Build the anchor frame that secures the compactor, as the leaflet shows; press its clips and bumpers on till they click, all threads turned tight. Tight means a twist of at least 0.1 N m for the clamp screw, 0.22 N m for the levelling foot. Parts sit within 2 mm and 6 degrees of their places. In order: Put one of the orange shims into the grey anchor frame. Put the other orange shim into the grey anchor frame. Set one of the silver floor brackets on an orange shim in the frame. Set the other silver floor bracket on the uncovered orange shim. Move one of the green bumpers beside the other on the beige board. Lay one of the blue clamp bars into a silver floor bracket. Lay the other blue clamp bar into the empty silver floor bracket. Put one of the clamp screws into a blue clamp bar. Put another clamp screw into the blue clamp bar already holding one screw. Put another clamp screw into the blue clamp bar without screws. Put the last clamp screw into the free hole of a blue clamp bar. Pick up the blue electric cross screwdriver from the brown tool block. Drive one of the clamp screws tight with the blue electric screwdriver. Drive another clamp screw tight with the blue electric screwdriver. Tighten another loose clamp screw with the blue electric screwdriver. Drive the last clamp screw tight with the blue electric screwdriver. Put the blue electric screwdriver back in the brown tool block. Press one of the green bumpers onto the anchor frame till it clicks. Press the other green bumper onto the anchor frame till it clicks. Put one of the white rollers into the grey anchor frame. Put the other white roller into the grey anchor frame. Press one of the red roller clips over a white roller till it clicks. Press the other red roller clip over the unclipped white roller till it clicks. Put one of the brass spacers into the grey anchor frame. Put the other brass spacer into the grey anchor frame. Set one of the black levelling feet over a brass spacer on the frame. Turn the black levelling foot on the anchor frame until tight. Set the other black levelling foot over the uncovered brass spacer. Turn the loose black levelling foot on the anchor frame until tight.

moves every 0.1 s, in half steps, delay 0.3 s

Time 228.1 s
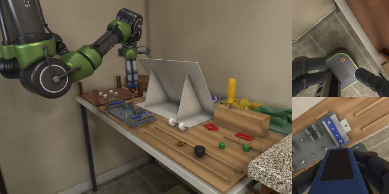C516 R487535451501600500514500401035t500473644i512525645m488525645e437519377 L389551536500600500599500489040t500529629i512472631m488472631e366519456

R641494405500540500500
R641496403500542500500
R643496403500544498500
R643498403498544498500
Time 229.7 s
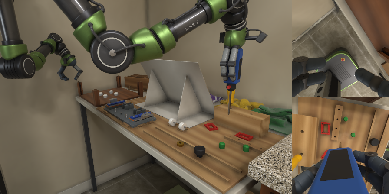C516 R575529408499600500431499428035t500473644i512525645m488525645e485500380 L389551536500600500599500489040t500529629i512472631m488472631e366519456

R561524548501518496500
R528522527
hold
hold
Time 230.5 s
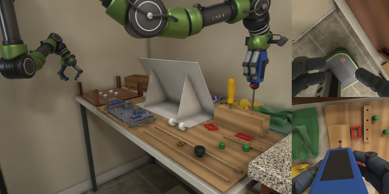C516 R597533423500600500418500443035t500473644i512525645m488525645e499485389 L389551536500600500599500489040t500529629i512472631m488472631e366519456

hold
R496496501
hold
hold
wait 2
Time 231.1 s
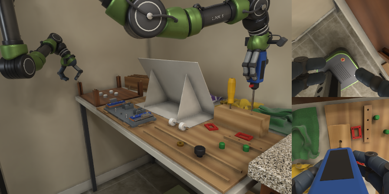C516 R597534423500600500418500443035t500473644i512525645m488525645e499485389 L389551536500600500599500489040t500529629i512472631m488472631e366519456

R496500499
R496504499
R496508499
R498510500
R498510500
R498510500
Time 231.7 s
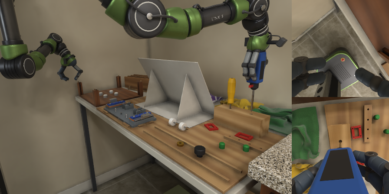C516 R597534423500600500418500443035t500473644i512525645m488525645e499485389 L389551536500600500599500489040t500529629i512472631m488472631e366519456

R496510499
R496512499
R496512499
R498510500
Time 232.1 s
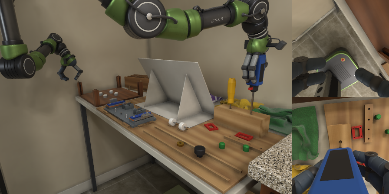C516 R597537423500600500418500443035t500473644i512525645m488525645e499485389 L389551536500600500599500489040t500529629i512472631m488472631e366519456

R498510500t500539482m500467486
R498510500
R496510499
R496510499
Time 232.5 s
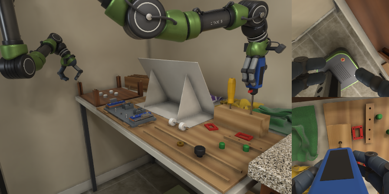C516 R597539423500600500418500443035t500473644i512525645m488525645e499486389 L389551536500600500599500489040t500529629i512472631m488472631e366519456

R496510499
R498510500
R498510500
R498510500
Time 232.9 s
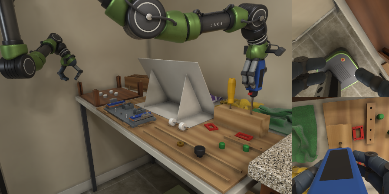C516 R597541423500600500418500443035t500473645i512525645m488525645e499486389 L389551536500600500599500489040t500529629i512472631m488472631e366519456

R496512499
R496512499
R496512499
R498510500
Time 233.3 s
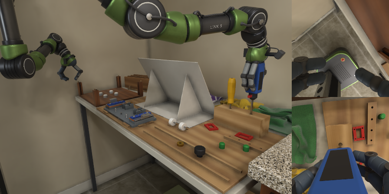C516 R597544423500600500418500443035t500473645i512525645m488525645e499485389 L389551536500600500599500489040t500529629i512472631m488472631e366519456

R498510500
R498510498
R496510497
R496510497
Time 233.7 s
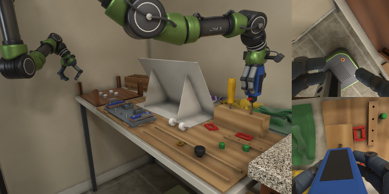C516 R597546423500600500418500443035t500473645i512525645m488525645e499485389 L389551536500600500599500489040t500529629i512472631m488472631e366519456

R496510499
R496510499
R498510500
R498510500
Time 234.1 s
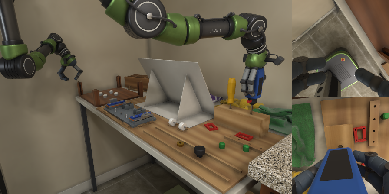C516 R597549423500600500418500443035t500473645i512525645m488525645e499485389 L389551536500600500599500489040t500529629i512472631m488472631e366519456

R498508500
R496504499
hold
hold
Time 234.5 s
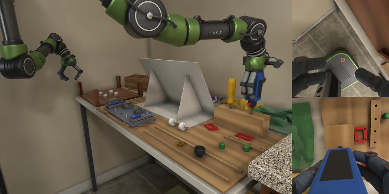C516 R597551423500600500418500443035t500473645i512525645m488525645e500485389 L389551536500600500599500489040t500529629i512472631m488472631e366519456

hold
R498498500t500531488i500474490m500474491
Rt500511497i500491498m500491498
Rt500499500i500501500m500501500
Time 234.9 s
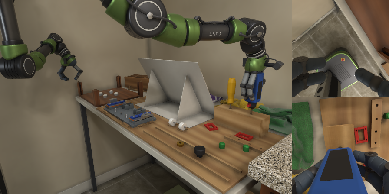C516 R597552423500600500418500443035t500473645i512525645m488525645e499485389 L389551536500600500599500489040t500529629i512472631m488472631e366519456

Rt500498500i500502500m500502500
Rt500497500i500503500m500503500
Rt500497500i500503500m500503500
Rt500491500i500509500m500509500
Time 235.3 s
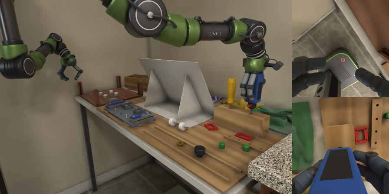C516 R597552423500600500418500443041t500470645i512528646m488528646e500484389 L389551536500600500599500489040t500529629i512472631m488472631e366519456

hold
hold
hold
R496494497i500502501m500502501
R496478497
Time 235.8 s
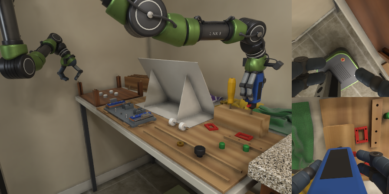C516 R597552423500600500418500443056t500462645i512535646m488536646e500484389 L389551536500600500599500489040t500529629i512472631m488472631e366519456

R496456497
R496426499
R498400500
R498382500
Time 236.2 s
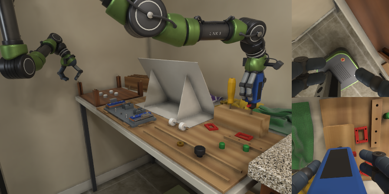C516 R597549423500600500418500443060t500461645i512538647m488538647e499485389 L389551536500600500599500489040t500529629i512472631m488472631e366519456

R498380500
R498396500
R496422499
R496452499
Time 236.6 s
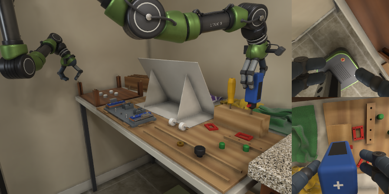C516 R597536423501600500418500443060t500461645i512538647m488538647e499485389 L389551536500600500599500489040t500529629i512472631m488472631e366519456

hold
hold
hold
hold
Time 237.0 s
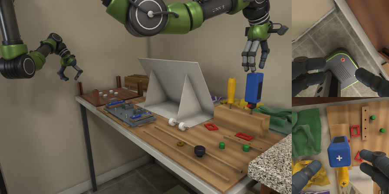C516 R597524423500600500418500443060t500461645i512538647m488538647e500484389 L389551536500600500599500489040t500529629i512472631m488472631e366519456

hold
R484498473t500508501i500491500m500492500
R466498446t500512501i500488500m500488500
R444498406t500512500i500488499m500488499
R428500379500498500500t500505500i500496500m500496500
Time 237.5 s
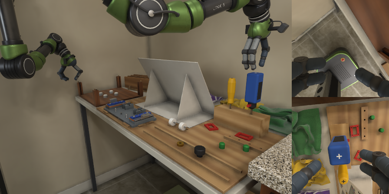C516 R597523423500600500418500443057t500463645i512536647m488537647e500484389 L389551536500600500599500489040t500529629i512472631m488472631e366519456

R420502366500494498500t500512497i500491498m500491498
R422504368500484498500t500504500i500497500m500497500
R436510395499460494500t500503500i500496500m500495500
R455514428498436489500t500510497i500492498m500491498
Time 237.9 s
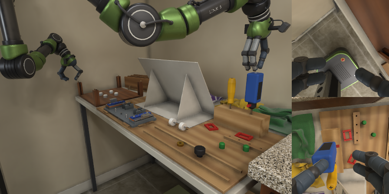C516 R589523409501600500418501443037t500473646i512527647m488527647e492495381 L389551536500600500599500489040t500529629i512472631m488472631e366519456

R470522457495418483500t500525488i500480493m500480493
R480524473492410476500t500504499i500497499m500497499
R483528479489410468500t500489505i500506503m500507503
R486528486486412461500t500484507
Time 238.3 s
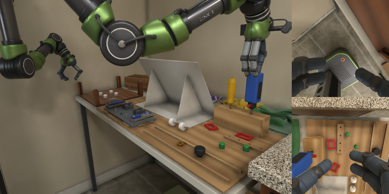C516 R580525393505600500433503426017t500484643i512518645m488518645e484502373 L389551536500600500599500489040t500529629i512472631m488472631e366519456

R486530488482414459500m500506502
R489530492478416458500
R490530496472416459500
R494532499470418461500i500501500
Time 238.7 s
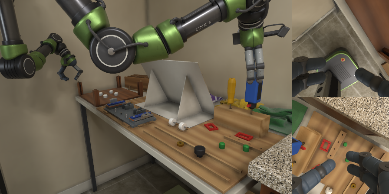C516 R577530390525597500482505402024t500479645i512520647m488520647e479505370 L389551536500600500599500489040t500529629i512472631m488472631e366519456

R496532499465416466500
R496534499462416472500
R496532499457416477500
R496532499454416483500
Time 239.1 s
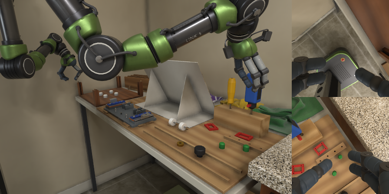C516 R577534389543590501521491403025t500478646i512521647m488521647e474508370 L389551536500600500599500489040t500529629i512472631m488472631e366519456

R498530502454416487500
R498530502453416491500
R498530500453416493500
R496532499450416494500
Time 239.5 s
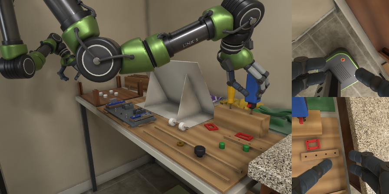C516 R577540389553585503558466426025t500478646i512521647m488521647e474508371 L389551536500600500599500489040t500529629i512472631m488472631e366519456

R496532499450416494500
R496530499450416494500
R498530500452416494500
R498530500452416496500
